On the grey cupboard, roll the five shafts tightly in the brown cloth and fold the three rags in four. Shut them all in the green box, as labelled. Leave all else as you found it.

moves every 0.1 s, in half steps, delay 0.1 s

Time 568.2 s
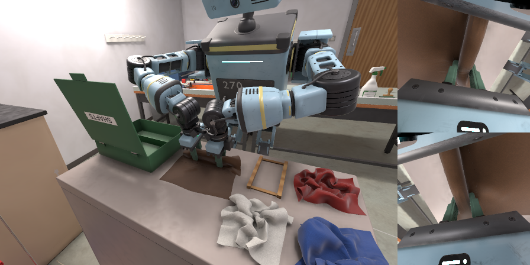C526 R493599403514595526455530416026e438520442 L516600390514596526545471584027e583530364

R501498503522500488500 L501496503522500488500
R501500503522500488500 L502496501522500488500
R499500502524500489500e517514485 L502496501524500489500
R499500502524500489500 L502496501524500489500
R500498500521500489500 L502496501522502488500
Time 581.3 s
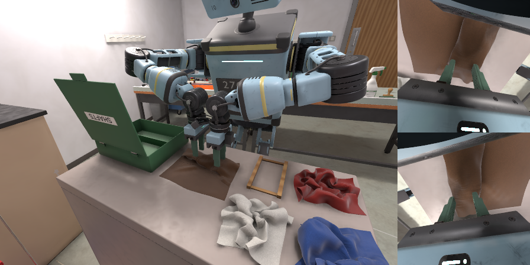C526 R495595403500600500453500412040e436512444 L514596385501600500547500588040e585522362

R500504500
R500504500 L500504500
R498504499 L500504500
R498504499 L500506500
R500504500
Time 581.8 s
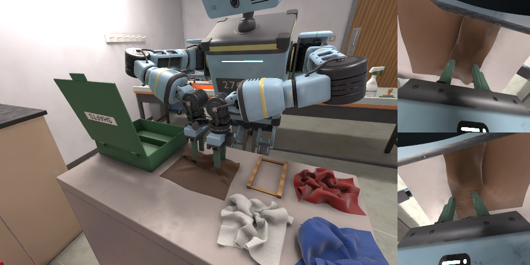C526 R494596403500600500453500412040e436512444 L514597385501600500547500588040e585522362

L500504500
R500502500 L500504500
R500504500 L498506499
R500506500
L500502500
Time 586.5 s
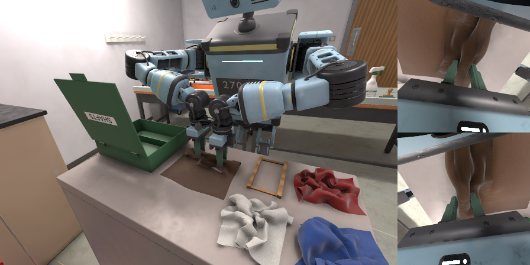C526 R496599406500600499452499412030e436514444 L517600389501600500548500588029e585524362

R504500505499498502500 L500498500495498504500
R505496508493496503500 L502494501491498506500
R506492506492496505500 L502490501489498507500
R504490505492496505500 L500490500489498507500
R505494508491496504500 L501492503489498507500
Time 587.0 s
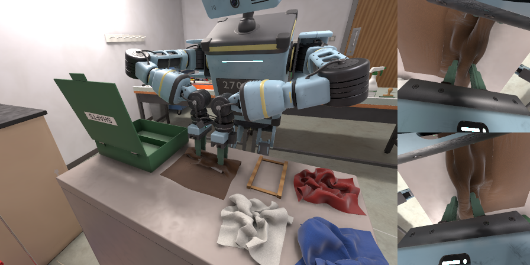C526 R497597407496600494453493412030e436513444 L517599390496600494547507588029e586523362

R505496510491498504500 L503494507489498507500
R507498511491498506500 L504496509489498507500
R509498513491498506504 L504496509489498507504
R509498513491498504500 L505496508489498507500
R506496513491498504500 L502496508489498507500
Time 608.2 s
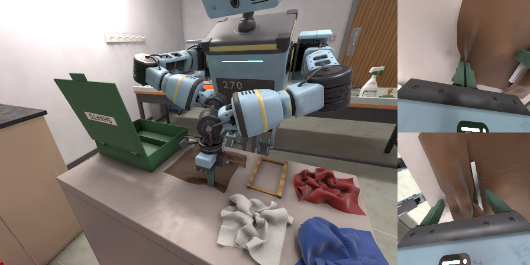C526 R512602407500600500453500412090e447518434 L506603365500600500547500588002e580527365

R502500504500500500496
R502500504
R502500504500500500496
hold
R501500503500500500496
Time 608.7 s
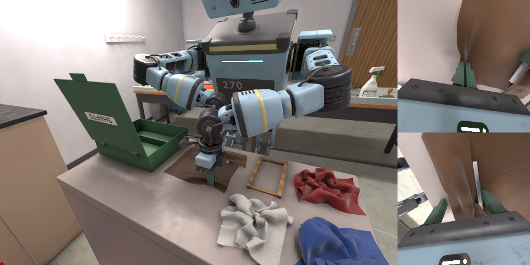C526 R513602408500600500453500412082e447518434 L506603365500600500547500588002e580527365

R500500500
R500500500500500500496
hold
R500500500500500500496
hold
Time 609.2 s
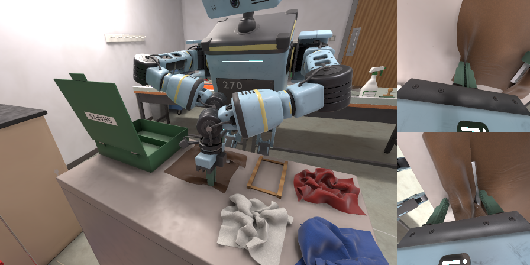C526 R513602408500600500453500412071e447518434 L506603365500600500547500588002e580527365

R500500500500500500496
hold
R500500500500500500496
hold
hold
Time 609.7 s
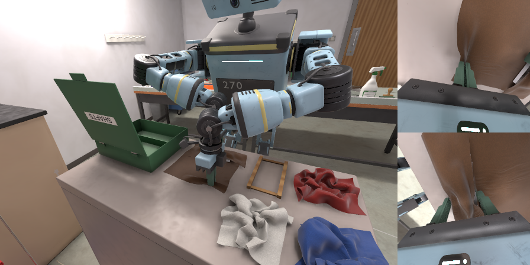C526 R513602408500600500453500412063e447518434 L506603365500600500547500588002e580527365

R500500500500500500496
hold
R502500501500500500496
hold
R501500503501500498495
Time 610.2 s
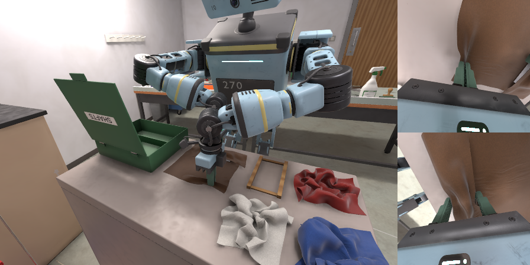C526 R513601408499600500453500412056e447518434 L506603365500600500547500588002e580527365

hold
R500500500500500500500
hold
hold
R499500502500500500496
R501500503
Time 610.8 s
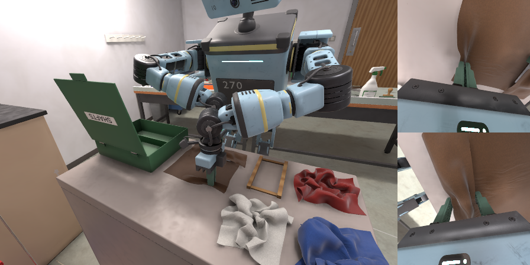C526 R513601408500600500453500412053e447518434 L506603365500600500547500588002e580527365

R501502503500500500505
R501502503
R501502506500500500505
hold
R501502506
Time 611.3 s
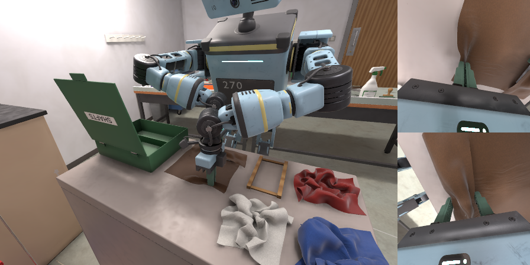C526 R513601408500600499453499412050e447518434 L506603365500600500547500588002e580527365

R503504507
hold
R501504506
hold
hold
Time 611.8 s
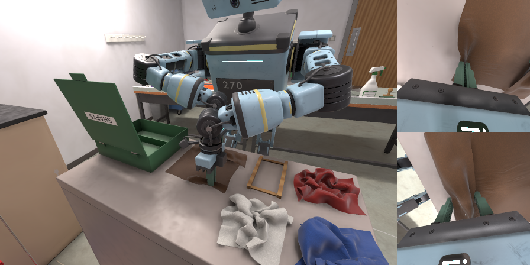C526 R513601409499600499453499412050e447518434 L506603365500600500547500588002e580527365

hold
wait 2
R502502504496500502500
R502500504492500505500
R501498503490500505500e509488494
R502498501489500507500
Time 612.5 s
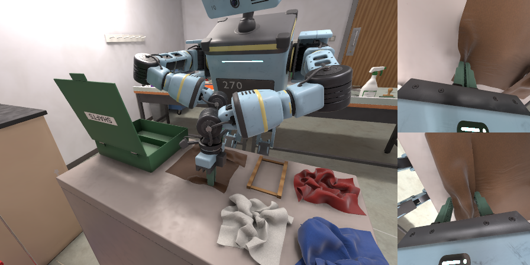C526 R513601409497600493453492412050e447516434 L506603365500600500547500588002e580527365

R502498501487500509500
R499498502487500509500
R499496502487500506506
R500496500487500506500
R500498500489500507500
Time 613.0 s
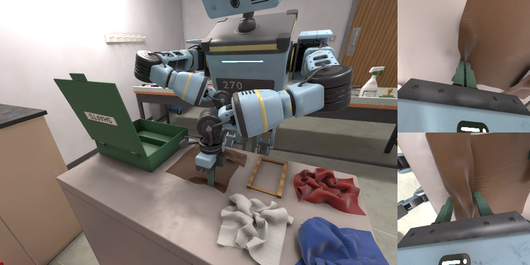C526 R514600409490598480454478414048e450515432 L506603365500600500547500588002e580527365

R498500499489502507506
R498500499
R500502500499500502506
hold
R500502500500500500506
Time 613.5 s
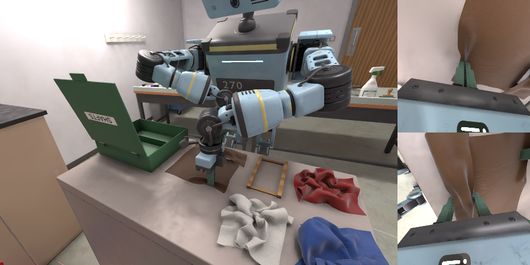C526 R514600410486596475455472415043e452515431 L506603365500600500547500588002e580527365

R499500497500500500506
R498500499500500500506
R498500499500500500509
hold
hold
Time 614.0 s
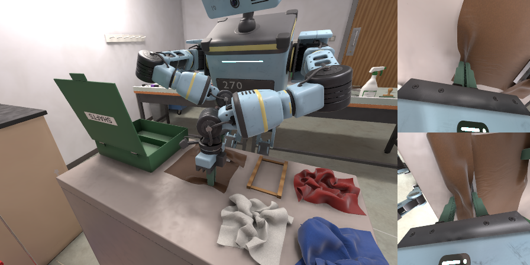C526 R513600409486596476455472415038e451515431 L506603365500600500547500588002e580527365

hold
R498498496501500498516
R496496491504500498531
R495496490505500496500
R495498490505498496504
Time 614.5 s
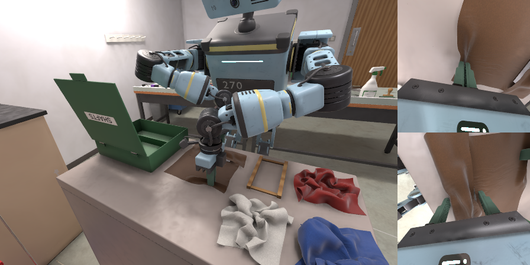C526 R513599408488597477454474415069e451515431 L506603365500600500547500588002e580527365

R497502493510498495500
R499506497517500492500
R500508500518500490500
R500508500518500490500
R500508500518500490500
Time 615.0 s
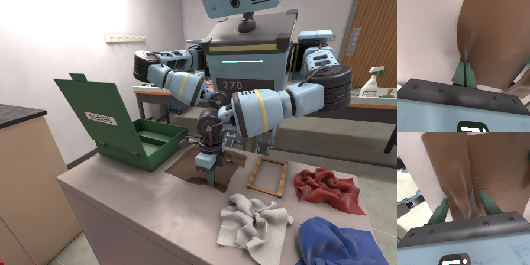C526 R512601407495600492453490412071e448516434 L506603365500600500547500588002e580527365

R500506500518500490496
R502504501511500493500
R501502503504500498496
R501500503
R501500503499500502496
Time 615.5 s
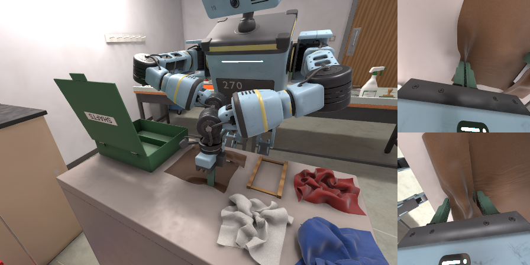C526 R513601407501600500453501412063e446518434 L506603365500600500547500588002e580527365

R501500503
R501500503500500500496
hold
R501500503500500500496
R502500504
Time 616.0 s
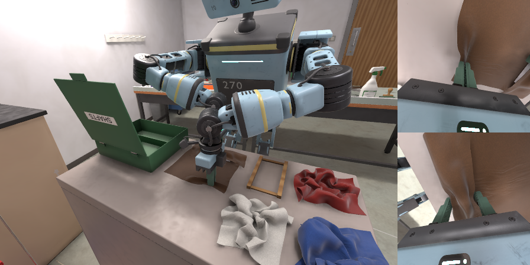C526 R513601408500600500453500412054e447517434 L506603365500600500547500588002e580527365

R502500504500500500496
hold
R502500504500500500496
hold
R502502504500500500496
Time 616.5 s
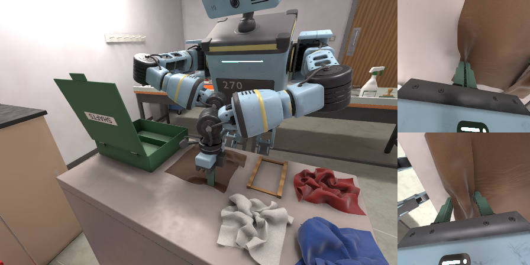C526 R513601409500600500453500412051e447517434 L506603365500600500547500588002e580527365

R502500504
R502500504
R501500503500500500505
hold
R500500500
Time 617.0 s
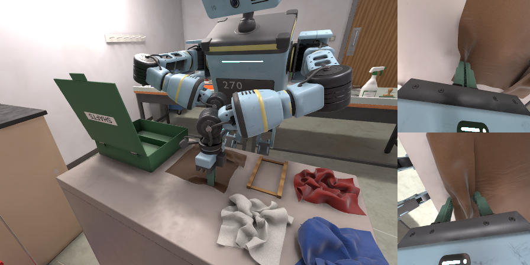C526 R514601409500600500453500412050e447518434 L506603365500600500547500588002e580527365

hold
hold
R500500500500500500490
hold
hold
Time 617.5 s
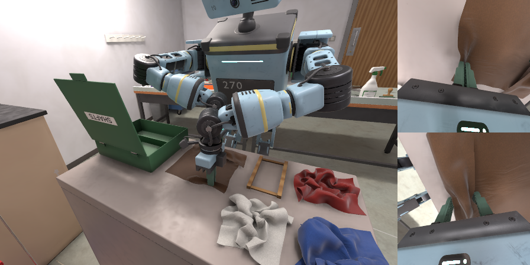C526 R514602409500600500453500412049e447518434 L506603365500600500547500588002e580527365

R498500499
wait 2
R498500499500502500500
hold
R500500500500500500500
R500500500
hold
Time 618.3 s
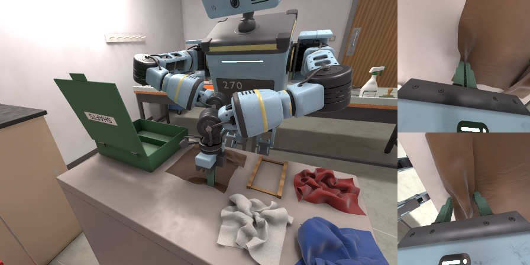C526 R513602409500600501453501412049e447518434 L506603365500600500547500588002e580527365

hold
R498500499499500502510
R499500497499500502515
hold
R500496500
R497478501
R496458500e495464504
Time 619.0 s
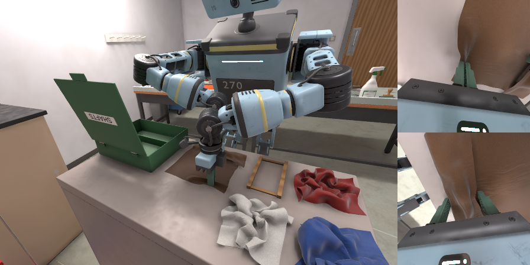C526 R513601409500600500453500412064e446517435 L506603365500600500547500588002e580527365

R496450500e494462506
R492452497500500500494e485470512
R470468484e478480519
R446484469500500500491e472488525
R434492463e470492528
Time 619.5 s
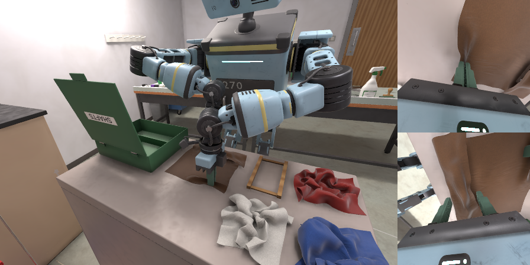C526 R510590407500600500453500412058e444510437 L506603365500600500547500588002e580527365

R434492463500500500494
R436490462
R439494462
R452502460
R465512459500500500496
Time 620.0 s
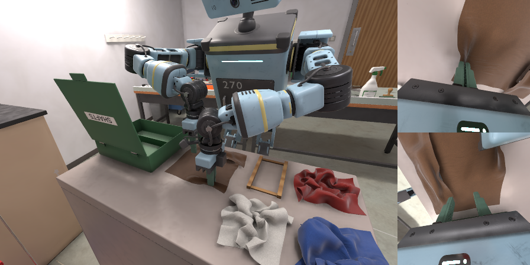C526 R491587396500600500453500412045e436509445 L506603365500600500547500588002e580527365

R473516457
R474516455499500502500e510510488
R474514455e514506485
R475512458
R485508474
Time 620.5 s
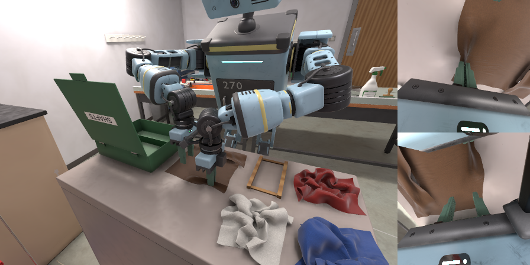C526 R483591384500600500453500412041e439512441 L506603365500600500547500588002e580527365

hold
R500500500
hold
R498504499
R499518497
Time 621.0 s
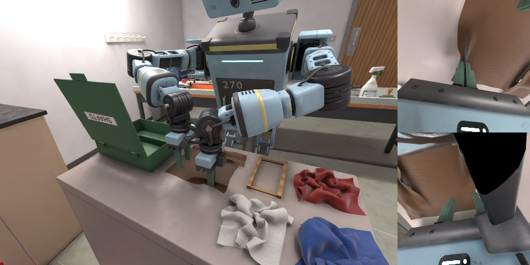C526 R482592382500600500453500412041e439513441 L506603365500600500547500588002e580527365

R498536496
R498544496
R496540495
R498524496
hold
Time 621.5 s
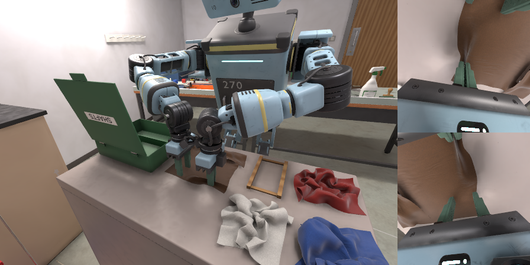C526 R481601381500600500453500412041e440519440 L506603365500600500547500588002e580527365

hold
hold
R500502500
R500504500
R500506500
R500508500500500500497
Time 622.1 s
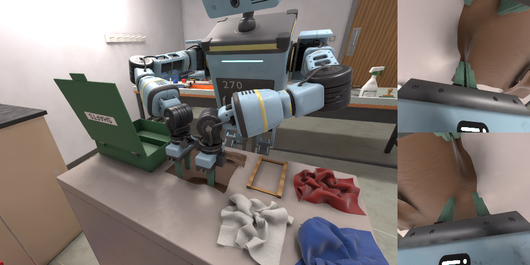C526 R481602381500600500453500412041e441519440 L506603365500600500547500588002e580527365

hold
R500506500
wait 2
R499506502500500500495
R501506503
R502506504500500500496
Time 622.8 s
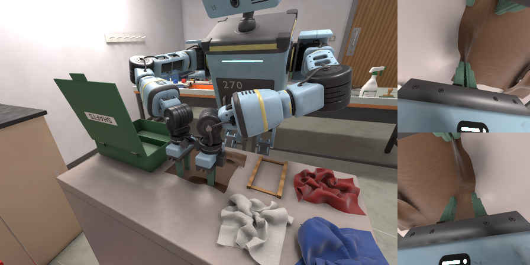C526 R481602381500600500453500412034e440519440 L506603365500600500547500588002e580527365

R501506506
R501506506500500500496
R501506506
R501506506502500501496
hold
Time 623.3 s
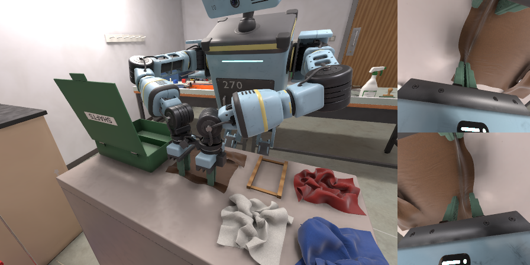C526 R482602382500600499453499412026e440519440 L506603365500600500547500588002e580527365

R502506504500500500496
R503506507
R501506506500500500495
R501506506
R501506506501500498497
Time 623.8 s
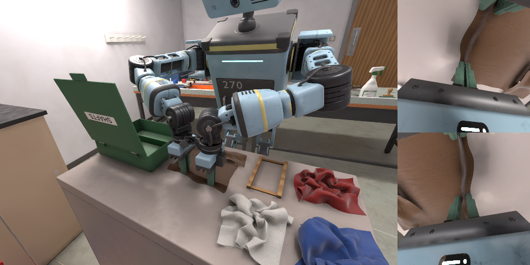C526 R482602383500600499453499412014e440519441 L506603365500600500547500588002e580527365

R501508506
R501506506502500501496
R503506507
R503508507500500500497
R503506507
